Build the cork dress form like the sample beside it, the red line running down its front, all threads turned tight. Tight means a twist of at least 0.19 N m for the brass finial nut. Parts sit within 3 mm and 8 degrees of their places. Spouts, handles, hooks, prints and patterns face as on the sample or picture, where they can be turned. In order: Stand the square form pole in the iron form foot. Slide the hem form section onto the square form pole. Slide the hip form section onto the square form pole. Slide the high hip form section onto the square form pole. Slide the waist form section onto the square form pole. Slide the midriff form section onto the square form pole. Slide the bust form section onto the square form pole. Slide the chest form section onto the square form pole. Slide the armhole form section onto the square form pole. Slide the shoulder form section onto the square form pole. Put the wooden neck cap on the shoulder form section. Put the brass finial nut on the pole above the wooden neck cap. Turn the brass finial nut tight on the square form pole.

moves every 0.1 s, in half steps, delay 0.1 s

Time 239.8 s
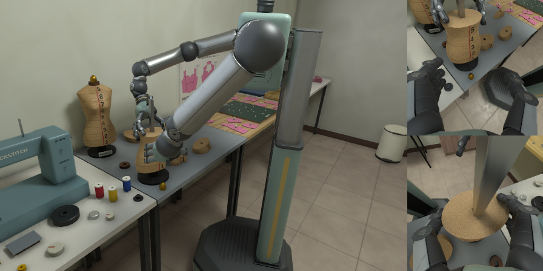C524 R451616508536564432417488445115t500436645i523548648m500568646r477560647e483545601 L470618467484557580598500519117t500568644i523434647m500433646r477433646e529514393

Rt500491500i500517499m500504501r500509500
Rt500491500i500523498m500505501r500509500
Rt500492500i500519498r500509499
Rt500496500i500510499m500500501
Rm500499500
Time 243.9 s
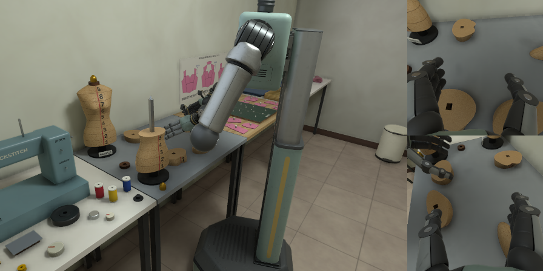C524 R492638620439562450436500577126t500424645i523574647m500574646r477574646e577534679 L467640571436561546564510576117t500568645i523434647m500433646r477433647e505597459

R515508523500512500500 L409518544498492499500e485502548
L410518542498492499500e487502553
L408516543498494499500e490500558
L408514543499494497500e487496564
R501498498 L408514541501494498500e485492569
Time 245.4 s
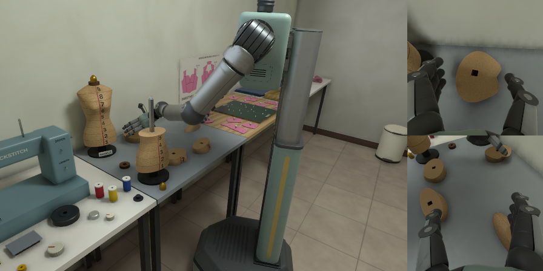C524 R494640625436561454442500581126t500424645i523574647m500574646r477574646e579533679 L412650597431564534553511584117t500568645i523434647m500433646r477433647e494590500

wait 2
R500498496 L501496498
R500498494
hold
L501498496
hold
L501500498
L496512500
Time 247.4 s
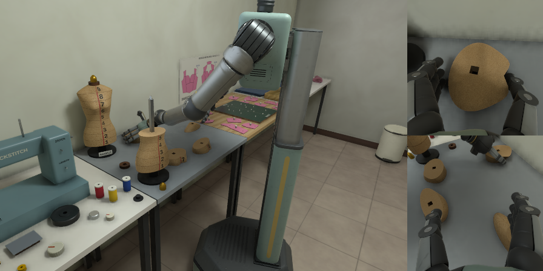C524 R494640625436561454442500581126t500424645i523574647m500574646r477574646e579533679 L410661598431564535553511584116t500568645i523434647m500433646r477433647e495588508

Lt500489500i500510500m500510500r500510500
Lt500490500i500510500m500510500r500510500
Li500511500m500511500r500511500
Lt500498501i500511500m500501500r500511500
Lt500501501i500500501m500503500r500501500
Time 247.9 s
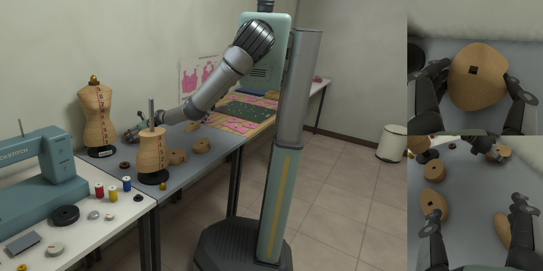C524 R494640625436561454442500581126t500424645i523574647m500574646r477574646e579533679 L410661598431564535553511584095t500557645i523449647m500444646r477448647e495588508

Lt500491502i500501501m500508501r500502501
Lt500480502i500505500m500512501r500506501
Lt500478501i500508500m500513501r500509501
L503490499t500477499i500511499m500520500r500515499
L503476499m500523500r500517499
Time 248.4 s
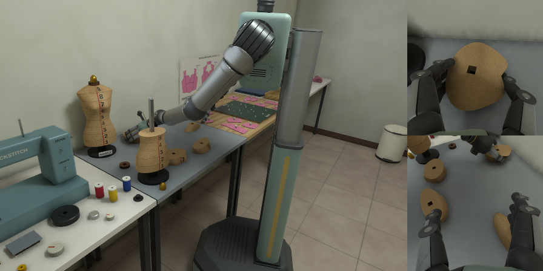C524 R494640625436561454442500581126t500424645i523574647m500574646r477574646e579533679 L410661598431564535553511584094t500554646i523456647m500442646r477447647e495588508

L503460497t500481499m500524500
L504446500e488502471
L519438506501504503500e488504465
L542434514502512505500e495510459
L565438520501518507500e503514456
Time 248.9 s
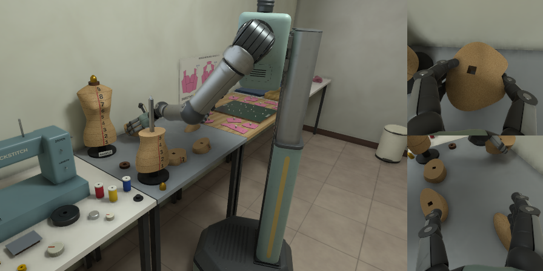C524 R494640625436561454442500581126t500424645i523574647m500574646r477574646e579533679 L413649599431563537555511583093t500553645i523462646m500443646r477448646e493590501

L579442523503522508500e506514457
L584446521505526509500e506510457
L581446517505526509500e504508458
L579438512505526509500e499506459
L578432505503526508500e498504456
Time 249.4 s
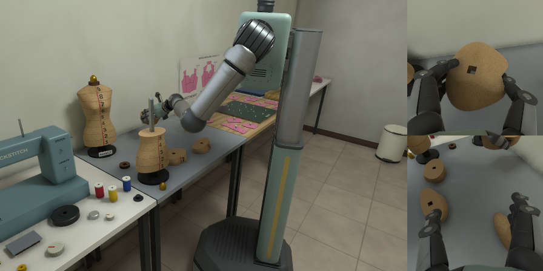C524 R494640625436561454442500581126t500424645i523574647m500574646r477574646e579533679 L434633605437556553571514569093t500553645i523462646m500443646r477448646e495593488

L571426494504526506500e495500453
L561420483504524506500e494496450
L548414472502522505500e495494448
L533412461501520503500e497494449
L518410449502518501500e498494450
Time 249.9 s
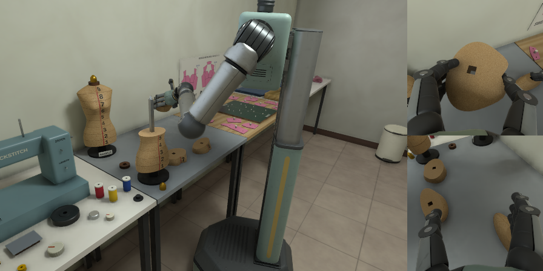C524 R494640625436561454442500581126t500424645i523574647m500574646r477574646e579533679 L451612602448552568584517552093t500553645i523462646m500443646r477448646e493593475

L504412441500514500500e500494457
L496418434500514500500e496492466
L490424427498516499500e485482468
L489430420496518499500e467468463
L489436414496520499500e455450450
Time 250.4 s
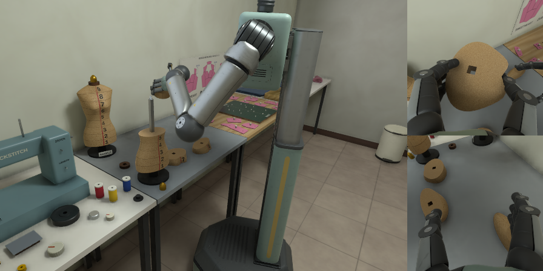C524 R494640625436561454442500581126t500424645i523574647m500574646r477574646e579533679 L452589585458551575590518539093t500553645i523462646m500443646r477448646e492590462

L491446408495524496500e453440434
L491450404495528496500
L492452400495530496500
L492456400495532496500
L492460400495534496500
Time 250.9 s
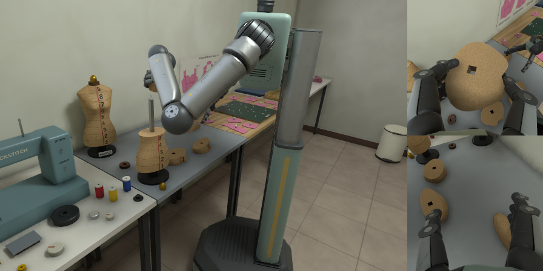C524 R494640624436561454442500581126t500424645i523574647m500574646r477574646e579533679 L451575560478555581597518514093t500553645i523462646m500443646r477448646e484575443

L492462400495534496500e501422416
L494466401495536496500e504408415
L494468401497536497500e507410429
L494470403497536497500e506412442
L493474405495536496500e503410454
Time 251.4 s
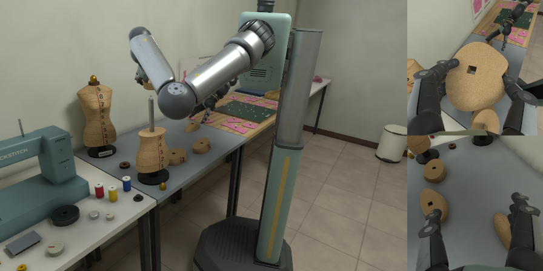C524 R494640624436561454442500581126t500424645i523574647m500574646r477574646e579533679 L451568534507560580597515480093t500553645i523462646m500443646r477448646e485554422

L493478409494534498500e497412469
L495480410496534499500e495422481
L497482415496534499500e488428493
L498488424496530499500e484440502
L499500444496524500500e482454508
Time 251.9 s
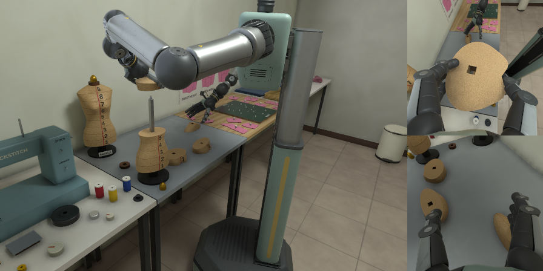C524 R494640624436561454442500581126t500424645i523574647m500574646r477574646e579533679 L450563510532563571586512450093t500553645i523462646m500443646r477448646e485532413

L500516468497514501500e490472504
L500518483498506499500e494488504
Le497494503
hold
hold
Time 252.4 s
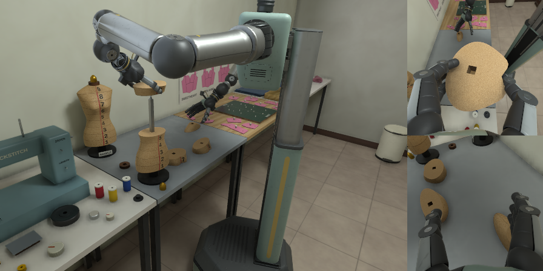C524 R494640624436562454442500581126t500424645i523574647m500574646r477574646e579533679 L450566503539564566581511442093t500553645i523462646m500443646r477448646e484525413

hold
hold
hold
L502500501
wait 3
L505508498499498504500
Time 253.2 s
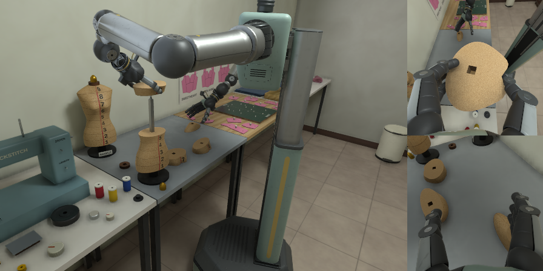C524 R494640624436562454442500581126t500424645i523574647m500574646r477574646e579533679 L450566503539564566581511442093t500553645i523462646m500443646r477448646e484525413

L508516497500496506500
L509520495500496506500e517500485
L506520496e510492491
L505520498499500502500e503494497
L503522499e500498500
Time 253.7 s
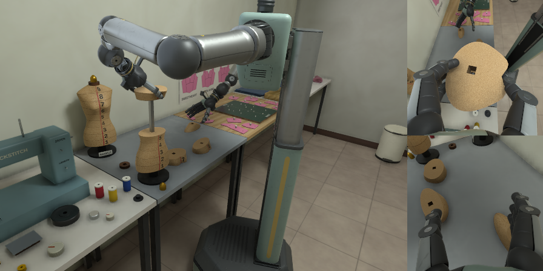C524 R494640624436561454442500581126t500424645i523574647m500574646r477574646e579533679 L451571503535566567582514444093t500553645i523462646m500443646r477448646e487524411

L502526501e498496499
L502528501e499502502
L503542499
L503560497
L501580498
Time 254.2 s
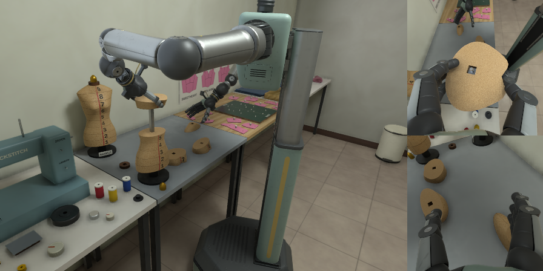C524 R494640624436561454442500581126t500424645i523574647m500574646r477574646e579533679 L451581503535566566581514444093t500553645i523462646m500443646r477448646e487525411

L500590500
L503588499
L503574497
L503554499
L503536499
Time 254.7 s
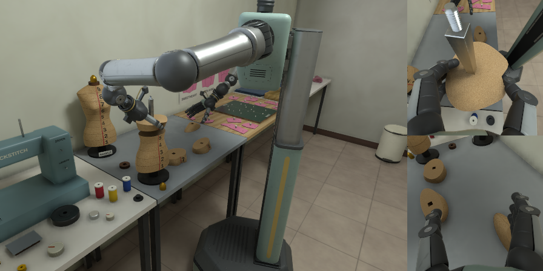C524 R494640624436562454442500581126t500424645i523574647m500574646r477574646e579533679 L451604503535566566581513443093t500553645i523462646m500443646r477448646e486533413

L503522499
L503516499
L503510499
hold
hold
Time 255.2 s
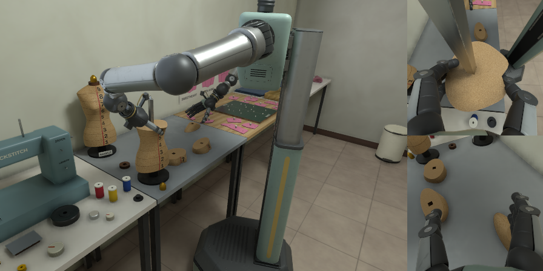C524 R494640624436561454442500581126t500424645i523574647m500574646r477574646e579533679 L451608503535566567581515444092t500553645i523462646m500443646r477448646e485535414

hold
R488498487500496500500t500504500i500496500m500496500r500496500 Lt500491500m500512501r500508500
R475498471500492500500t500505500i500495500m500495500r500495500 Lt500501500m500500501r500499500
R459500456502486501500m500495500r500495500 Li500499500m500499500
R448500442502482501500t500504500i500497500m500495500r500495500 Lt500501500i500499500r500499500
R437498432502480501500t500504500i500496500m500496500r500496500 Lt500501500i500499500m500501500
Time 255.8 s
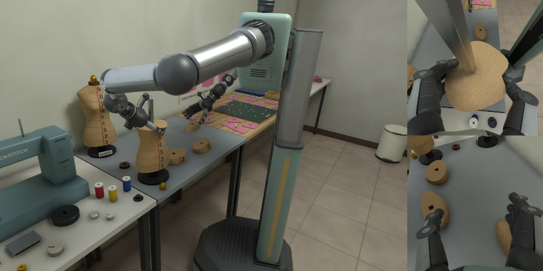C524 R489640619439562450437500578123t500429645i523569647m500569647r477568647e576537679 L451608503534566567581515444096t500554645i523461646m500440646r477446646e485535414

R431498425502478501500m500497500 Lt500501500i500498500m500500501r500499500
R431500425503476499500t500501500i500501500m500500499r500499500e429556483 Lt500505500i500494500m500496500r500496500
R433500426503476499500t500506502i500498501m500496501r500496501e422550480 L503500497t500508500i500486500m500493500r500492500
R439500432504478501500t500499500i500500499m500499500r500500499e425544477 L496488488t500510500i500477500m500491500r500488500
R448500441504482501500t500502500i500500499m500498500r500499500 L489472478t500510500i500470498m500490500r500488500
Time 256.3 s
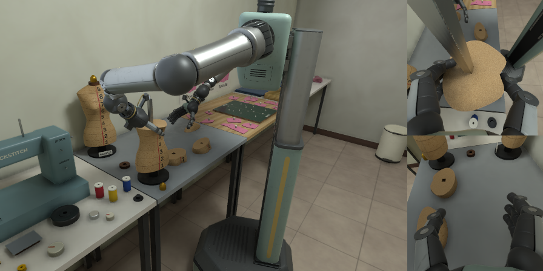C524 R470641599450562440422499563114t500433646i523567647m500564647r477564647e560552675 L451608503535566567581515444105t500558645i523455646m500435646r477441646e485535414

R459498456502486501500t500509501i500497501m500495501r500496501 L480452470500498500500t500508500i500483499m500495500r500494500
R471498469500490500500t500500499i500499500m500502500r500501500 L472438463500494500500t500504500i500496500m500500501r500500501
R487498484 L462430461500484500500m500503501r500503500
L452428464500474500500i500503501m500504501
L448430468498468499500m500504500
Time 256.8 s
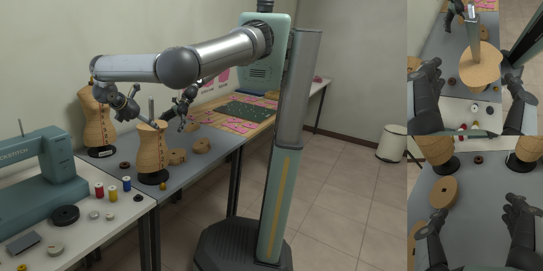C524 R460641588458563435415498553110t500436646i523564647m500563647r477563647e548559670 L443596494530566569585514449122t500567645i523432646m500428646r477432647e487530411

Rr500501500 L448434473498466499500m500503500
L451442476500468500500m500502500
L457448478500470500500m500502500
L470460484500478500500
L481470488502484501500
